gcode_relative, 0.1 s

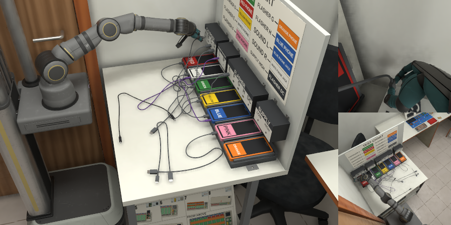R 733 221 924, 73 3 -69, 3 100 7, 6, tips 15 26 90, 15 51 91, 6 38 53. Base. Camera 253 -1234 1760, 16 74 -65, 97 -22 -1

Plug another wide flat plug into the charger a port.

G91 G1 X0.0 Y0.0 Z0.0 A0.0 B0.0 C0.0 S0.0
M100 (thumb) -0.1 2.1 -1.0
M100 (index) 0.3 -1.0 -0.9
